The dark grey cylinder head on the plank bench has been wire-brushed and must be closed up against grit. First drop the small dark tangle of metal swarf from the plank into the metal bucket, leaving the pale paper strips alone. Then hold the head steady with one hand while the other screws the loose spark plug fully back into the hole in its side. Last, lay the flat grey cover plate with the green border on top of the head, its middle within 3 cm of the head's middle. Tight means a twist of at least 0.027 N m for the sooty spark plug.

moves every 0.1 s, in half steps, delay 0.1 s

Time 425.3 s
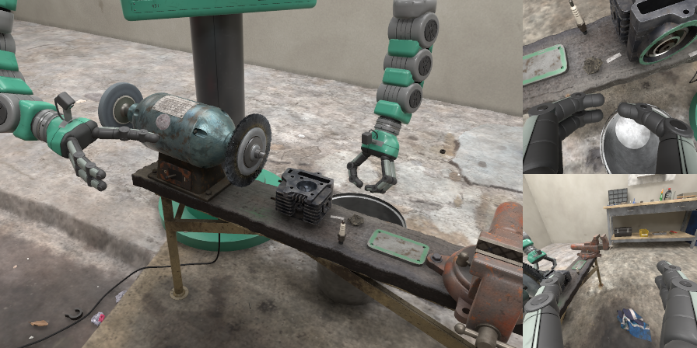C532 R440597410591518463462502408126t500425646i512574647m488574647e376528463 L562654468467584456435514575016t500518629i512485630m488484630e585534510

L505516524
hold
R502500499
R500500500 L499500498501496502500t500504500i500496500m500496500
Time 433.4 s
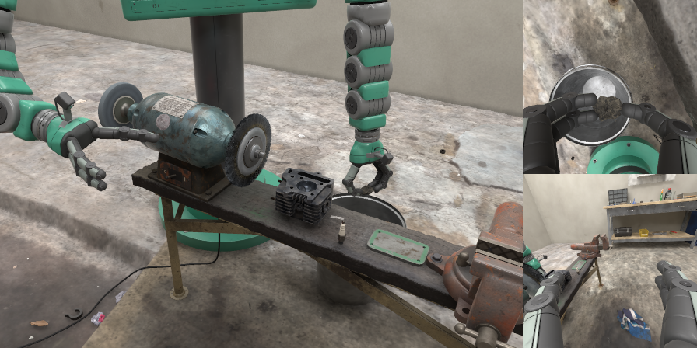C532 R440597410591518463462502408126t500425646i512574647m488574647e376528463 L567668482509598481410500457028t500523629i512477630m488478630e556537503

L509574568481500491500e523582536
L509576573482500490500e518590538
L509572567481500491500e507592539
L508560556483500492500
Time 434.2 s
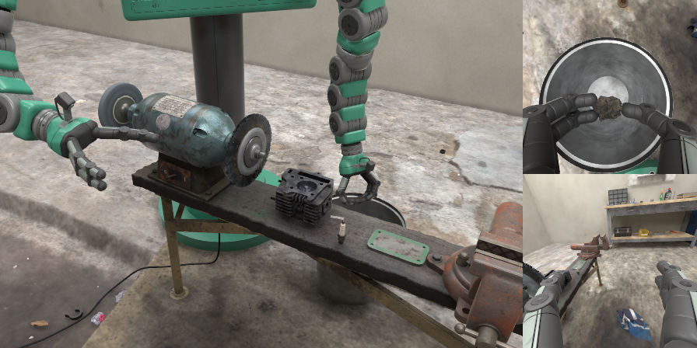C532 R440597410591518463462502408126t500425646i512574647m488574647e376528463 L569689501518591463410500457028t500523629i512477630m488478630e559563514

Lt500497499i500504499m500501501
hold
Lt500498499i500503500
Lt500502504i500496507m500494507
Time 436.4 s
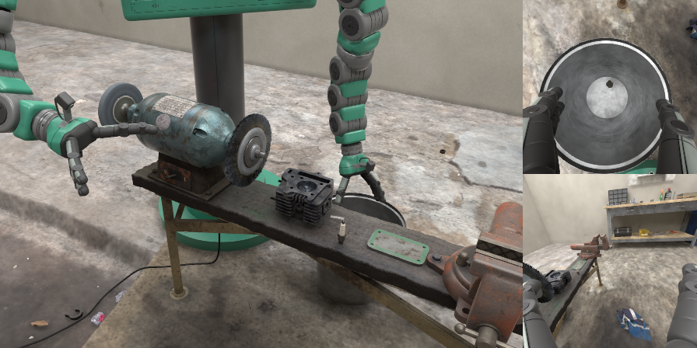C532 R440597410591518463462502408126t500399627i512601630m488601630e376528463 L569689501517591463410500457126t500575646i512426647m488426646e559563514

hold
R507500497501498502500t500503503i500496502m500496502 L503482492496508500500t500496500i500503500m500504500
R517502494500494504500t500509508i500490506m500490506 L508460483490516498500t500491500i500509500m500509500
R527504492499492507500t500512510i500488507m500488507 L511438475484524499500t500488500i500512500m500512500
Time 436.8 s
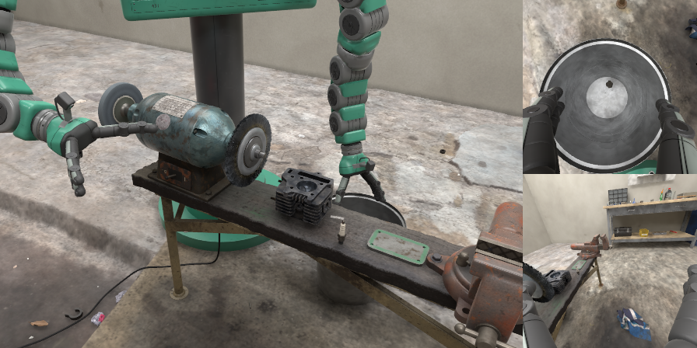C532 R441597410591518464463502407126t500400627i512600631m488600631e377527462 L569686500516591461408499460126t500573646i512428647m488429647e563560516

R533504491499490507500t500509507i500489507m500489507 L512426473481528498500t500490500i500511500m500511500
R539504489502490508500t500507505i500497502m500497502 L513418466479532497500t500492500i500511500m500511500
R541506488501488511500t500504503i500496503m500496503 L512416464477534497500t500494500i500511500m500511500
R544506486501486511500t500504502i500496502m500496502 L515416465477534497500t500494500i500511500m500511500
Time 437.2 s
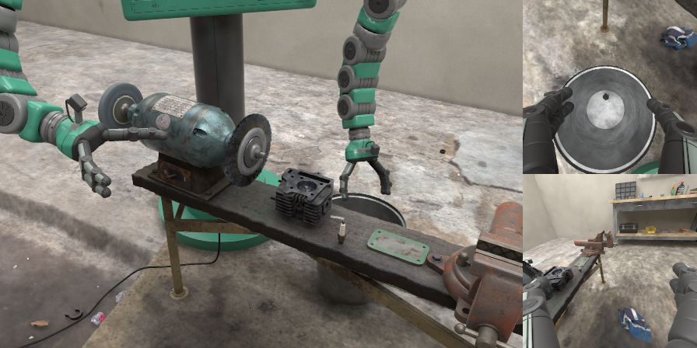C532 R448598408593523470469500405126t500411636i512589637m488589637e384526457 L571671493509584447402498479100t500560646i512443647m488443647e580549527

R548506485500486513500t500501501i500497502m500497502 L516414462477536497500t500494500i500511500m500511500
R545506484500486513500 L509422463479536498500t500493500i500511500m500511500
R549506486499486512500 L505430458479536498500t500492500i500511500m500512500
R548508489501486511500 L499438454481536498500t500491500i500512500m500512500
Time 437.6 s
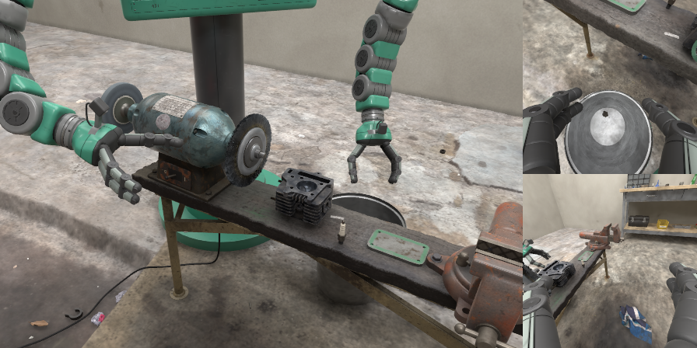C532 R457600405593531480480498402126t500413638i512586639m488586639e393524452 L573654485497576435400499504079t500553646i512456647m488457647e594539535

R550510490501486513500 L494448452482538495500t500491500i500512500m500512500
R546510490500486513500 L489460448486538493500t500491500i500512500m500512500
R549512493499486512500 L485470443488538492500t500492500i500512500m500512500
R548516495501486511500 L481478438490538492500t500490500i500506500m500506500
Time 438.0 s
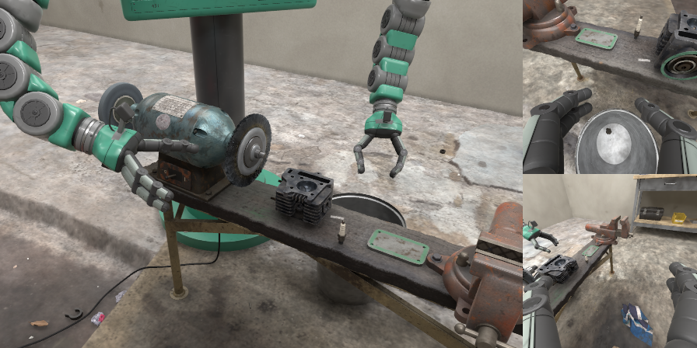C532 R467602403592539490491497400126t500412638i512586639m488586639e403524447 L571644475482569430405505530054t500542646i512470647m488471647e597534528

R549518497501486511500 L480482437490538492500t500488500i500506500m500506500
R547520498500486513500 L475486437490538492500t500488500
R547520501500486513500 L473488436491536489500t500497499i500502499m500502499
R547522502501486511500 L474488435491536489500t500493498i500506498m500506498
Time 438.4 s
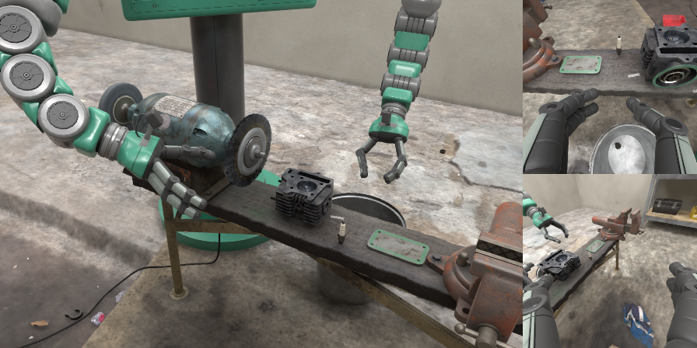C532 R477606403588547500502497400126t500412638i512586639m488586639e413526444 L566640462467565432417513554034t500529646i512477647m488478647e594532516

R546524503501486511500 L473490436491536489500t500496500i500501500m500501500
R548524504499486512500 L474490435491536489500t500496499i500502500m500502500
R546524505499488512500 L471490436491536491500t500491498i500506499m500505499
R548528509499488512500 L468492440491532489500t500498500i500499500m500498500
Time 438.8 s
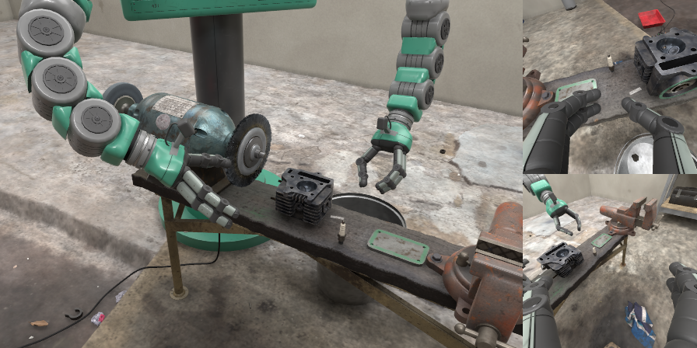C532 R487611404584554509512497401126t500412638i512586639m488586639e422529442 L560638449455565439435523572027t500524645i512480646m488480646e589532506

R547528507499486512500 L462498447491528489500
R545526506501486511500 L463502453491522491500m500496501
R541524508501488511500 L465506463494516492500
R535518504500490509500 L468506468494512492500
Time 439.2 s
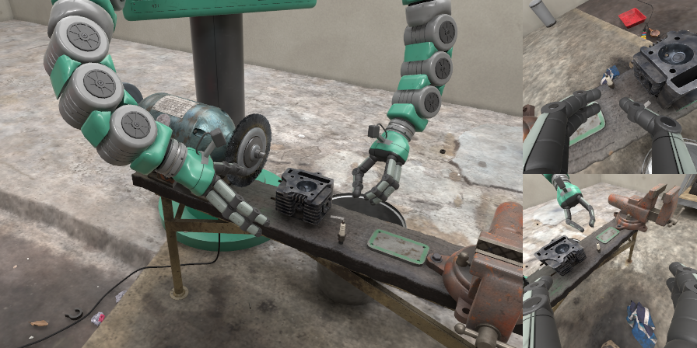C532 R496617405578560517522499403126t500412638i512586639m488586639e431535441 L553638438448565444452531582026t500522645i512479646m488479646e584534500

R529518506501492506500 L468508473495512494500
R524514504500494504500 L470508474495510494500
R520510504500494504500 L473506475495510494500
R512504501 L483502482
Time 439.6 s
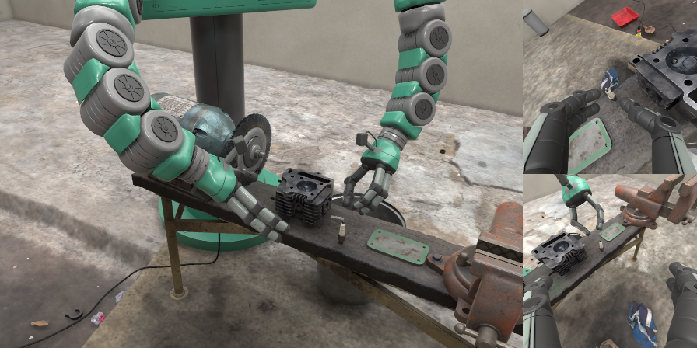C532 R502620407574564522528500404126t500412638i512586639m488586639e436540441 L546640432447566447460536584027t500523645i512479646m488478646e579537496

R504502500
R499500498
hold
hold
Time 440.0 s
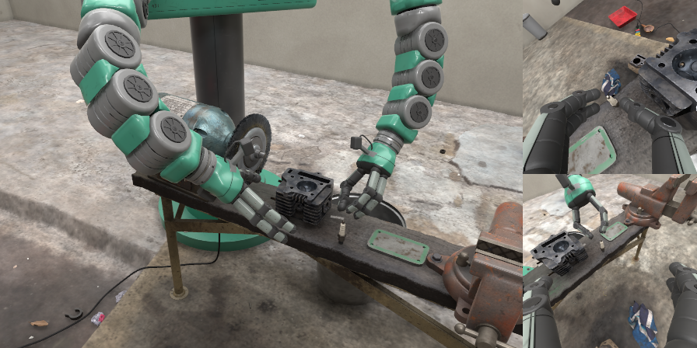C532 R503620407573564523529500404126t500412638i512586639m488586639e437540442 L545640431447566447462538585027t500523645i512479646m488478646e578537496

hold
L495514494500504500500
L492528488500508500500
L490532487500508500500
L488530488500506500500
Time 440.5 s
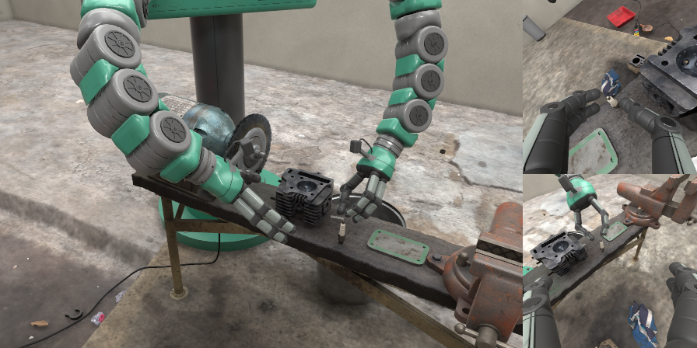C532 R503620407573564522529500404126t500412638i512586639m488586639e437540442 L544643429445566449465537586027t500523645i512479646m488478646e578543495

L488520488
L490514492
hold
L497502499
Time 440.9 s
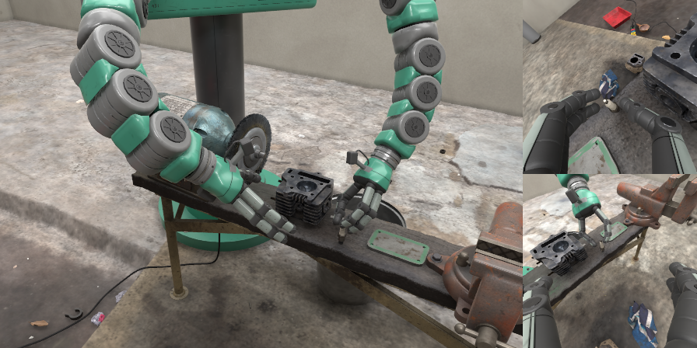C532 R503620407573564522529500404126t500412638i512586639m488586639e437540442 L541647427444566450467537587027t500523645i512479646m488478646e576547494

hold
hold
Lt500493501m500505501
Lt500489498m500511496
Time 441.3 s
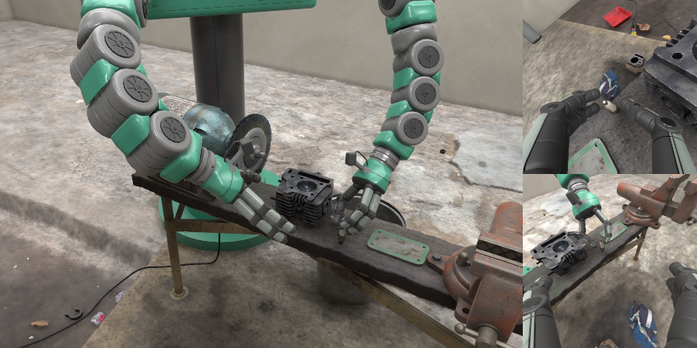C532 R503620407573564522529500404126t500412638i512586639m488586639e437540442 L541647427444566450467538587025t500521646i512479646m488479647e576547494

Lt500488498m500511497
Lt500488496m500510496
Lt500489497m500509497
Lt500489497m500509497
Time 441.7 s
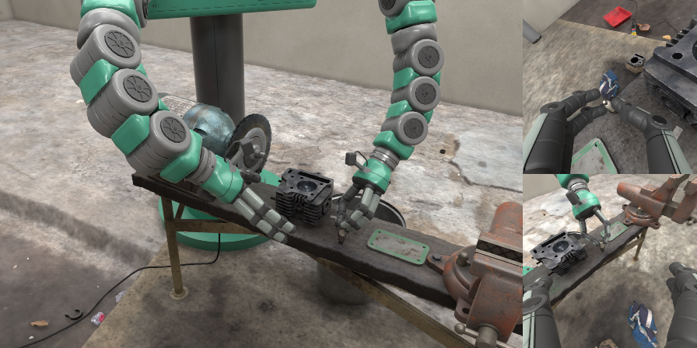C532 R503620407573564522529500404126t500412638i512586639m488586639e437540442 L541647427444566450467538587006t500508643i512479646m488490643e576547494

Lt500490497m500510496
Lt500490496
Lt500489495
Lm500510495
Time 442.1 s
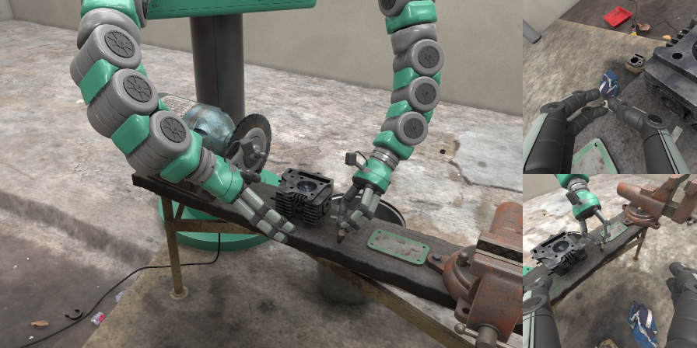C532 R503620407573564522529500404126t500412638i512586639m488586639e437540442 L541647427444566450467538587003t500505643i512479646m488490644e576547494

Lt500490496
Lt500491496
L500498500
L500490500
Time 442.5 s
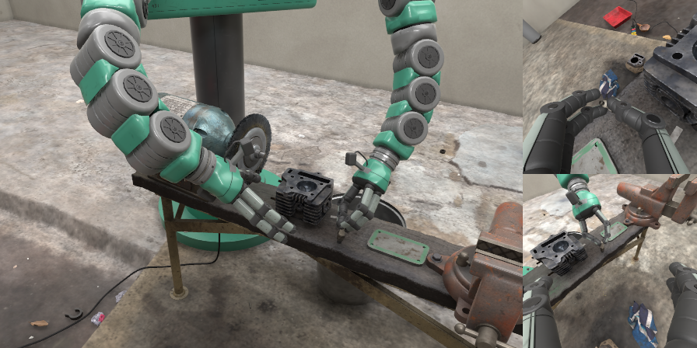C532 R503620407573564522529500404126t500412638i512586639m488586639e437540442 L541647427444566450467538587003t500504644i512479646m488489644e576547494

L502478499
L503464497
L505454496
L505452496
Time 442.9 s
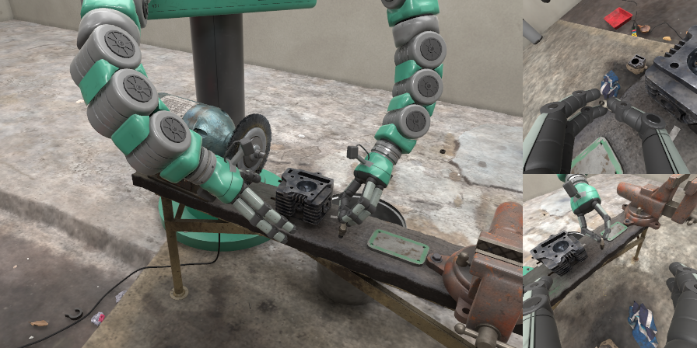C532 R503620407573564522529500404126t500412638i512586639m488586639e437540442 L542642427444566450467538586003t500504644i512479646m488489644e576543494

L505458497
L504472498
hold
hold
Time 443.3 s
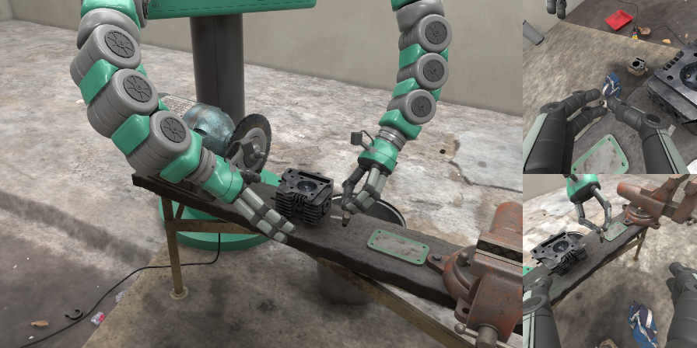C532 R503620407573564522529500404126t500412638i512586639m488586639e437540442 L543635426444566450467538587003t500504644i512479646m488489644e577534493

hold
hold
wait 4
R509500509495496504500t500502501i500498501m500498501 L515496517491510495500
R520502519492492510500t500506503i500496502m500496502 L534492540480520489500
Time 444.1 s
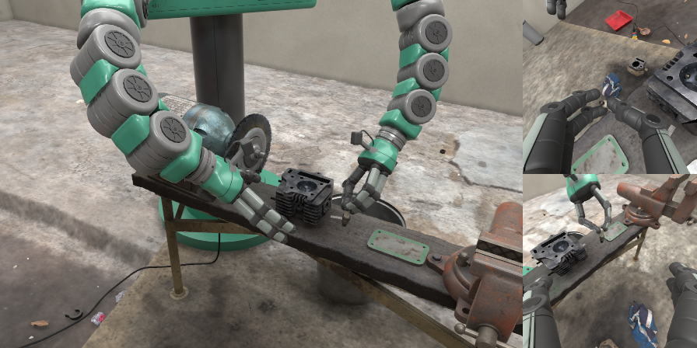C532 R503621407573565522530500404126t500413638i512586639m488586639e437539442 L543635427443565450470540587003t500504644i512479646m488489644e578534494

R531500530490488516500t500502501i500498501m500498501 L557488562470532483500
R535502539489486520500t500504502i500497502m500497502 L564488576464540479500
R542502544485484525500t500506504i500494503m500494503 L563490585459544477500
R548502553484480527500t500507504 L553492588456548476500
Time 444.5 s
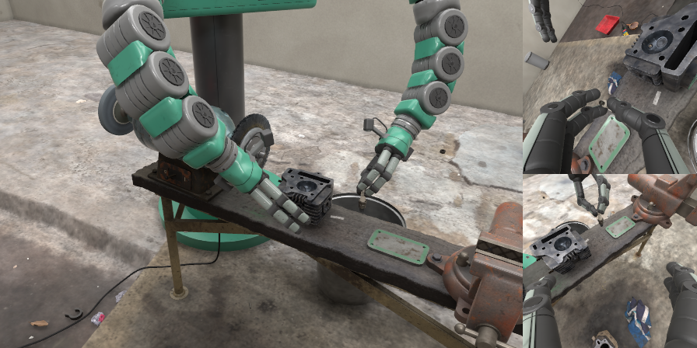C532 R509621413563574523537497407126t500417640i512583641m488583641e445531443 L554632439440562449493560580003t500504644i512479646m488489644e588532501

R548504551483480530500t500497499i500502499m500502499 L536498589453548473500
R551504554485480529500t500494497 L520506587451546474500
R548504551482480528500 L511508585449546475500
R544508557484480527500 L510506584449548475500
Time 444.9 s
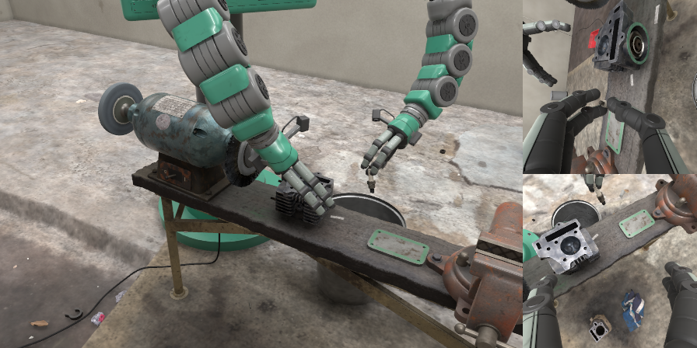C532 R519622425542588520553495415126t500416640i512583641m488583641e467517451 L561632459434555449532582547003t500504644i512479646m488489644e603534516

R534510559484480527500 L507508583449546475500
R530510561482480528500 L500510581447544476500
R523516564483480530500 L476512573446542474500
R520520568485480529500 L453514566444540475500
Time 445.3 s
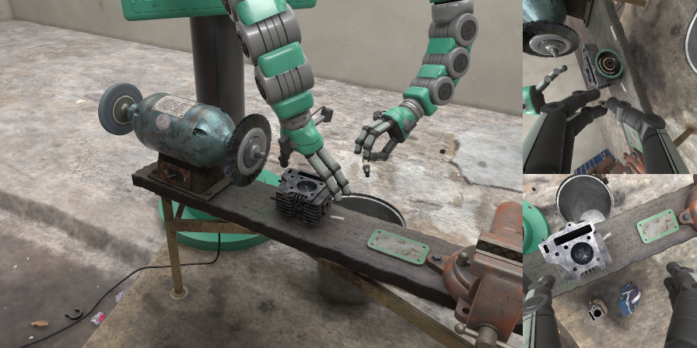C532 R525625438521597514565497424126t500415640i512583641m488583641e484511462 L560634476428549451556583502003t500504644i512479646m488489644e610538526

R516518563483482525500 L437518560443540476500
R510518561485482525500 L429518557443538476500e488538512
R498518554489486520500 L428518555443538476500e484536508
R492516539491490515500 L432516549448534478500
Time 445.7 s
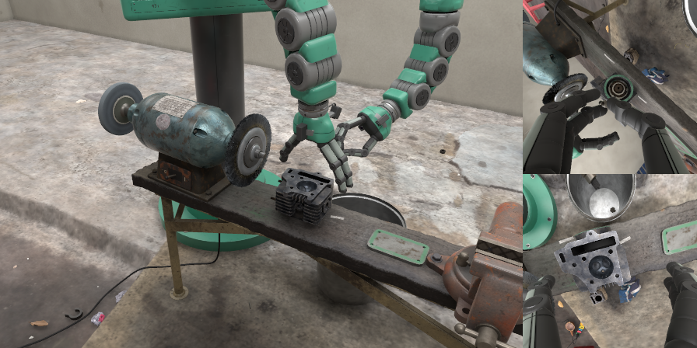C532 R526629450504600505574501433126t500415640i512583641m488583641e497509474 L545637488423542452563564455003t500504644i512479646m488489644e607545529

R485514529493494510500 L449514539459528482500
R485512525496496506500 L462510528470520487500
R488508517500498504500 L479506516483512492500
R496504506499498503500 L488502508492506497500
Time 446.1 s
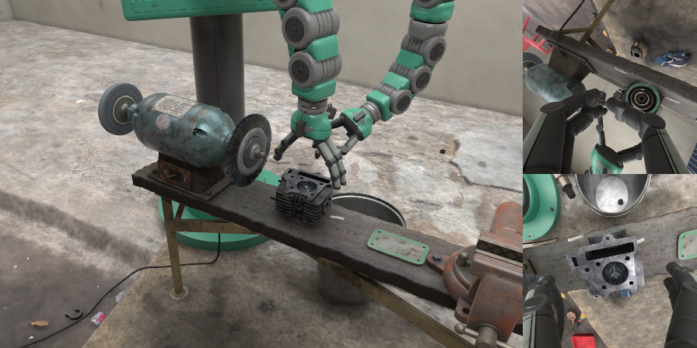C532 R524632455499600502576502435126t500415640i512583641m488583641e500509479 L537639494420539454560544433003t500504644i512479646m488489644e605550531

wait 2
R500500500
hold
R501504502
R500520500
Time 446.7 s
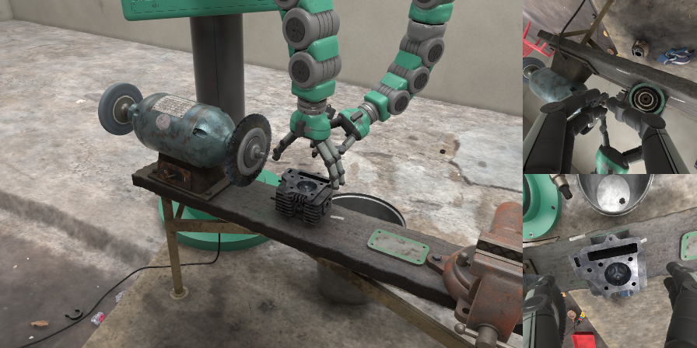C532 R523632455498600501577502436126t500415640i512583641m488583641e501509479 L537639494420539455559544432003t500504644i512479646m488489644e605550531

R500538500
R500548500
R502544499
R500526500
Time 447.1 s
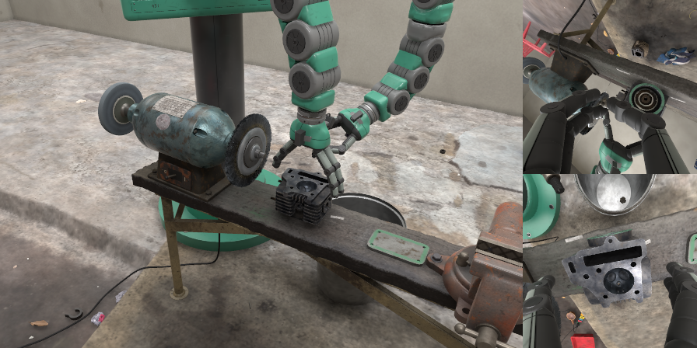C532 R524639455498600502577503436126t500415640i512583641m488583641e501517478 L537639494420539455559544432003t500504644i512479646m488489644e605550531

R498510501
hold
hold
Rt500507504i500498502m500498502
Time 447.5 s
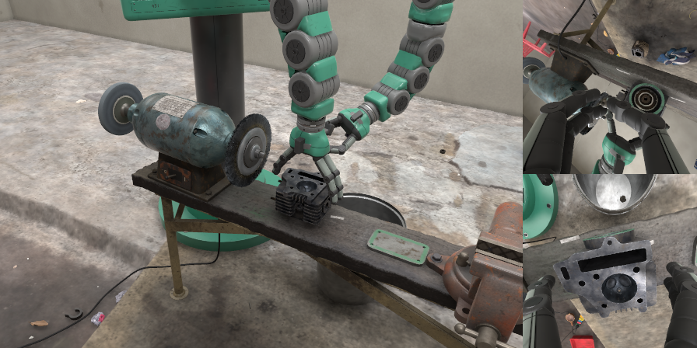C532 R524642455498600501577502436126t500415640i512583641m488583641e500518477 L537639494420539455559544432003t500504644i512479646m488489644e605550531

Rt500509505i500496503m500496503
Ri500495503m500495503
Ri500493504m500493504
Ri500493503m500493503
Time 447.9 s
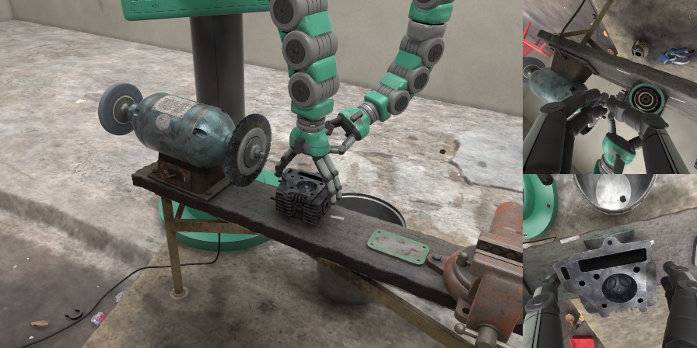C532 R524642455498600501577502436126t500423645i512579644m488579644e500518477 L537639494420539455559544432003t500504644i512479646m488489644e605550531

Rt500501501
Rt500501500i500495501m500495501
Rt500503501i500495501m500495501
Rt500504500i500494500m500494500
Rt500504500i500495500m500499500
Rt500499500i500495500
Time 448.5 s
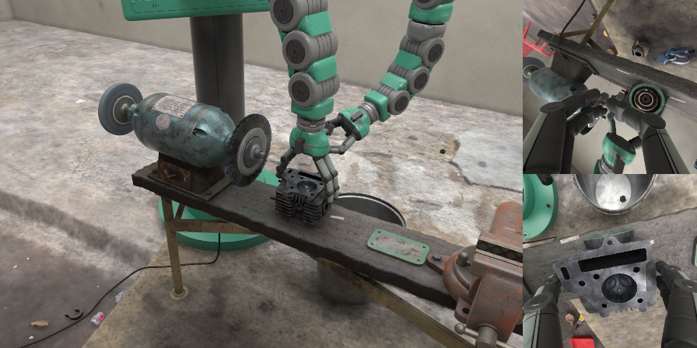C532 R524642455498600501577502436126t500426645i512570647m488572646e500518477 L537639494420539455559544432003t500504644i512479646m488489644e605550531

R500500500t500505502i500496501m500493502
Rt500516504i500489503m500484504
Rt500527505i500481504m500477505
Rt500529505i500477504m500475505
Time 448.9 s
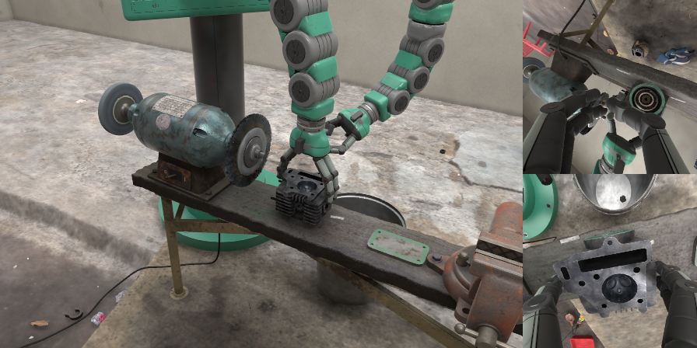C532 R524642455498600501577502436122t500430646i512567647m488571646e500518477 L537639494420539455559544432003t500504644i512479646m488489644e605550531

Rm500475505
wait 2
R502494499
R502488499
R504484498
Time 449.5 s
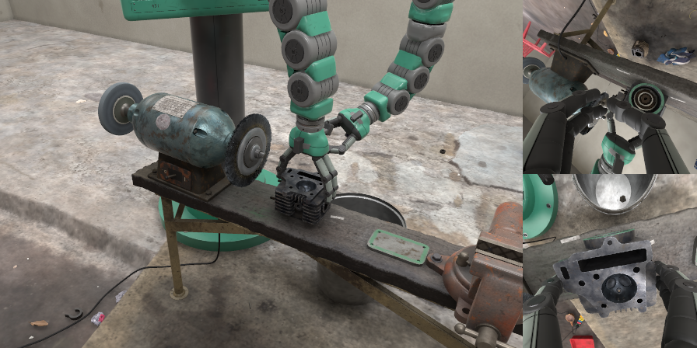C532 R523641455498600501576502436121t500430646i512566647m488570646e500518478 L537639494420539455559544432003t500504644i512479646m488489644e605550531

R502478499
R502480499
R500484500 L501500502
R502480499
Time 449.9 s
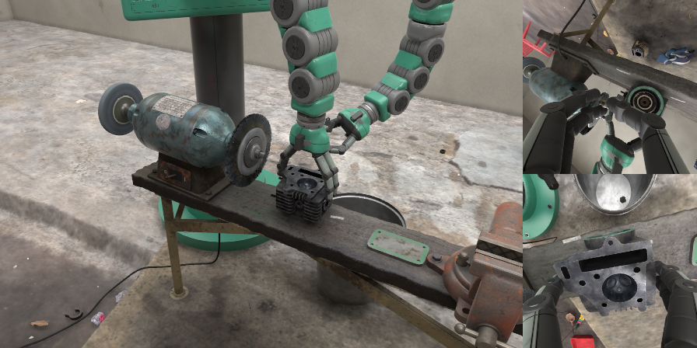C532 R524639455498600502577503436121t500430646i512567647m488570646e500516478 L537639494420539455559544432003t500504644i512479646m488489644e605550531

hold
R501486497
hold
hold
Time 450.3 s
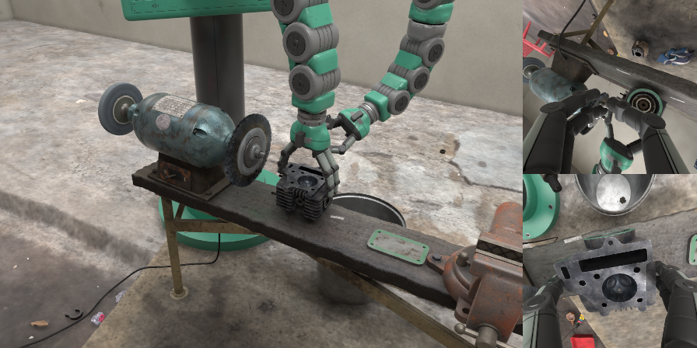C532 R524638455498600502577503436121t500430646i512567647m488570646e500515478 L537639494420539455559544432003t500504644i512479646m488489644e605550531

R500492500
R500492500500502500500
R502492499500516500500
R503492497500532500500
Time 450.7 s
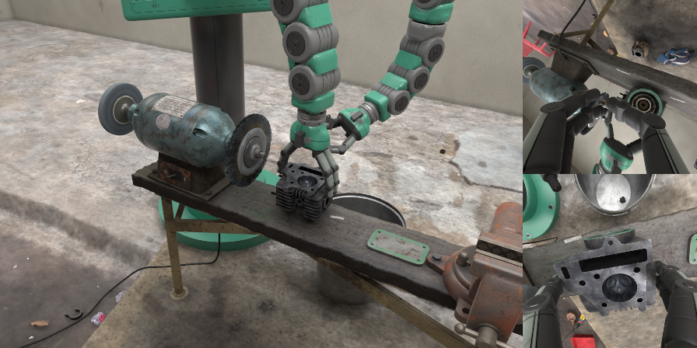C532 R524638455498600502574503433121t500430646i512567647m488570646e501515478 L537639494420539455559544432003t500504644i512479646m488489644e605550531

R505490496500550500500
R505490496500564500500
R505490496498572501500
R504490494498574501500
